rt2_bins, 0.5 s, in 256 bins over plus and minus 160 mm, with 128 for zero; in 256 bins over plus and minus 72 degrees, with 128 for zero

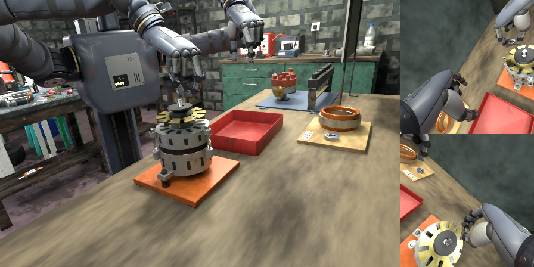R 554 -44 232, 0 0 -100, 93 37 0, 12, tips 14 34 124, 23 58 125, 5 62 125, -11 43 56, -22 42 51. L 512 179 274, 0 0 -100, -97 25 0, 45, tips 15 -6 125, 15 -87 125, 6 -44 74, -10 -40 66, -21 -39 60. Camera 1002 -344 345, -75 55 -37, 62 78 -9

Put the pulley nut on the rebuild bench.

0 175 123 112 128 128 123 255 128 128 128 128 128 128 128 128 128 128 128 128 128 128 128 128 128 128 128 128 128 137 128 128 128 128 128 128 128 128 128 128 128 128 128 128 128
